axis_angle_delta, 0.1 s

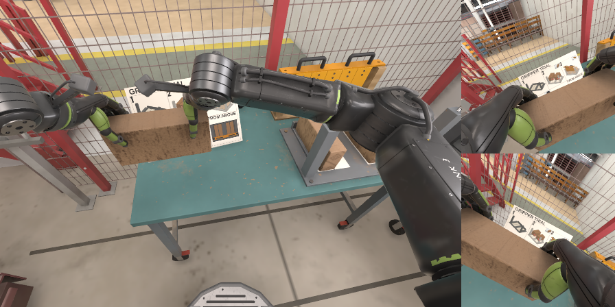R 501 106 330, 3 18 -98, 97 22 7, 61, tips 15 10 125, 22 86 126, 4 86 126, -13 87 122, -28 87 109. L 468 265 337, 14 -32 -94, -97 -21 -8, 61, tips 15 -8 125, 21 -84 125, 4 -84 126, -13 -84 122, -28 -84 109. Base. Head 0 50. Camera 105 5 684, 64 0 -77, 0 -100 0

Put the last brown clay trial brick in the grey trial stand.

right position: 1.1 -1.8 4.8; rotation: -0.07 -0.19 0.98 2.4; gripper: 4.6; thumb: 0.3 3.9 -1.0; index: -0.1 -2.1 -0.2; middle: 0.0 -1.0 -0.2; ring: 0.0 -0.5 0.0; little: 0.1 -0.3 0.1
left position: 0.0 -1.8 4.9; rotation: -0.02 0.03 1.00 2.8; gripper: 4.6; thumb: 0.3 -3.9 -0.9; index: 0.0 2.2 -0.3; middle: 0.0 1.3 -0.2; ring: 0.0 0.5 0.0; little: 0.0 0.0 0.0
base: 0.0 0.0 0.0
